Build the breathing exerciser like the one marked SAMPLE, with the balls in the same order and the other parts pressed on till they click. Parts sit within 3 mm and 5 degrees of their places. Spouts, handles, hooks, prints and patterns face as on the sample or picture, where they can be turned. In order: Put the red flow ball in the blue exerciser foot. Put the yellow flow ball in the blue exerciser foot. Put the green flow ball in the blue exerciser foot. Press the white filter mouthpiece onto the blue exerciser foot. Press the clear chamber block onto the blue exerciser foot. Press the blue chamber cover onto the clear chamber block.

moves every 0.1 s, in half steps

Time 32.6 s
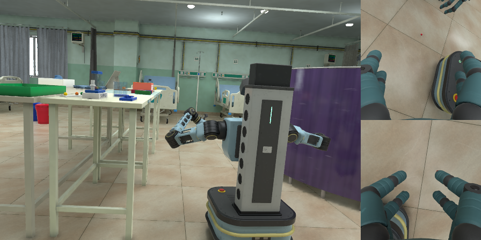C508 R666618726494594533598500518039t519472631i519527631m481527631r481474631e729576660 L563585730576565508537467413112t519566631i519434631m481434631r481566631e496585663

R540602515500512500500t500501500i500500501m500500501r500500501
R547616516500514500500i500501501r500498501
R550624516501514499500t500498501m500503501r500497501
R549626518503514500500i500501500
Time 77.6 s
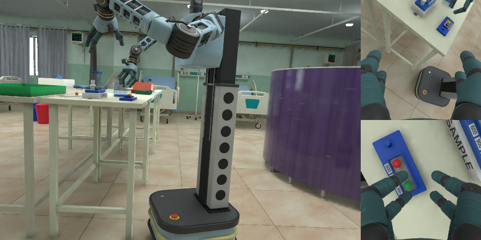C508 R416502658482591463410501544035t519473631i519524630m481524630r481476631e480403704 L422462528478565573578467553112t519566631i519434631m481434631r481566631e500462475

R428434561506548497500e499470480
R426436563506548497500e494474480
R428436561506548497500e486476479
R432440557506544497500e481478480
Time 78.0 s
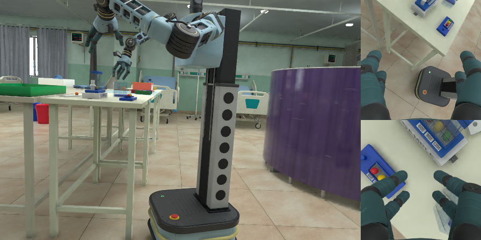C508 R403490669475593472427501568038t519473631i519527631m481527631r481473631e480399701 L421462528478565573578467553112t519566631i519434631m481434631r481566631e500462475

R440448551506540497500
R452460540504530498500
R467472527503522500500
R484484515
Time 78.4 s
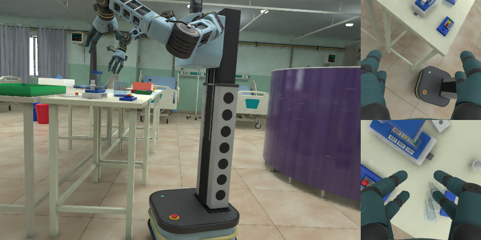C508 R394483677472594479442501581038t519473631i519527631m481527631r481473631e477396698 L421462528478565573578467553112t519566631i519434631m481434631r481566631e500462475

hold
hold
hold
hold
R500498500
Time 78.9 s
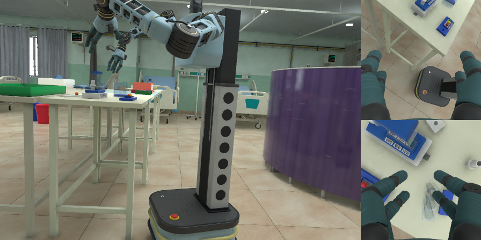C508 R393482678472594480444500583038t519473631i519527631m481527631r481473631e476396698 L421462528478565573578467553112t519566631i519434631m481434631r481566631e500462475

R490494505500498503500
R474486511502496507500e495526517
R453478525502494513500e494550533
R431470540504494520500e491574546
